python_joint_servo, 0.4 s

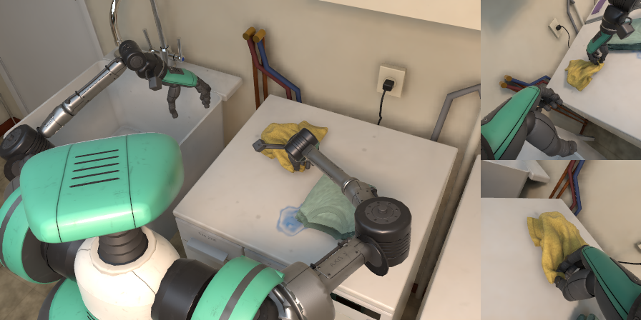R joints 95 28 -100 84 -119 49 -133, 618 -30 866, 2 0 -100, 93 37 2, 0, tips 17 47 121, 21 60 125, 4 54 124, -12 53 122, -28 55 109. L joints 73 60 -46 100 83 -77 -2, 551 251 1035, 0 -1 -100, -81 58 0, 72, tips 15 -3 124, 21 -91 125, 4 -91 125, -12 -92 121, -28 -93 108. Torso joints 232. Base. Camera -197 -417 1831, 57 40 -71, 50 -86 -9
right.servo_j([1.652, 0.491, -1.750, 1.462, -2.078, 0.849, -2.322])
right.gripper.move(0.000)
right.move_thumb(0.017, 0.047, 0.121)
right.move_index(0.021, 0.060, 0.125)
right.move_middle(0.004, 0.054, 0.124)
right.move_ring(-0.012, 0.053, 0.122)
right.move_little(-0.028, 0.055, 0.109)
left.servo_j([1.279, 1.053, -0.796, 1.742, 1.449, -1.340, -0.039])
left.gripper.move(0.072)
left.move_thumb(0.015, -0.003, 0.124)
left.move_index(0.021, -0.091, 0.125)
left.move_middle(0.004, -0.091, 0.125)
left.move_ring(-0.012, -0.092, 0.121)
left.move_little(-0.028, -0.093, 0.108)
torso.move(0.232)
base.move(0.000, 0.000, 0.000)

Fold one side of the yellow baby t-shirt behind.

right.servo_j([1.671, 0.498, -1.742, 1.482, -2.066, 0.870, -2.322])
right.move_thumb(0.019, 0.069, 0.109)
right.move_index(0.020, 0.040, 0.117)
right.move_middle(0.005, 0.049, 0.121)
right.move_little(-0.027, 0.054, 0.109)
left.servo_j([1.279, 1.054, -0.795, 1.744, 1.450, -1.340, -0.038])
left.gripper.move(0.073)
left.move_index(0.021, -0.090, 0.125)
left.move_ring(-0.012, -0.091, 0.121)
left.move_little(-0.028, -0.094, 0.108)
